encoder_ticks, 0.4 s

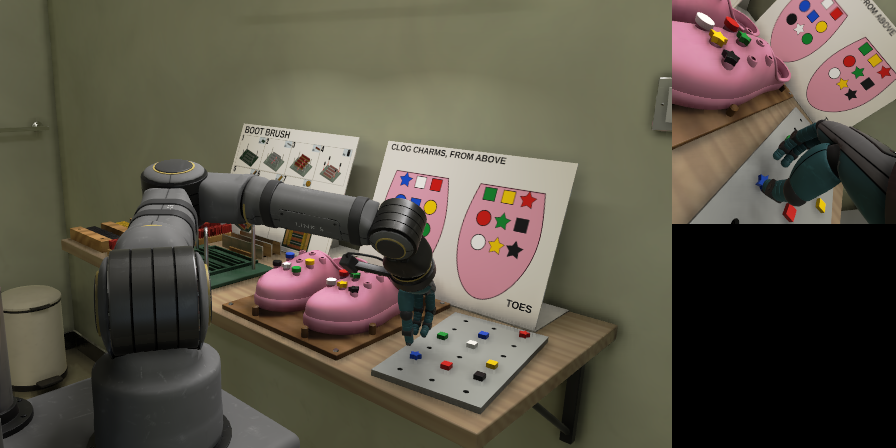R joints -60 78 -92 127 116 79 -83, 474 -30 39, 0 0 -100, 98 20 0, 25, tips 13 21 104, 20 57 106, 6 58 105. Torso joints 530. Base. Camera -238 -530 420, 71 67 -24, 69 -72 3
1361,2936,996,3489,3368,2943,1102,25,13,21,104,20,57,106,6,58,105,530,0,0,2048

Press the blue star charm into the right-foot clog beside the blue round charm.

1382,2951,1048,3491,3412,2931,1057,25,12,20,104,20,57,105,6,57,105,530,0,0,2048
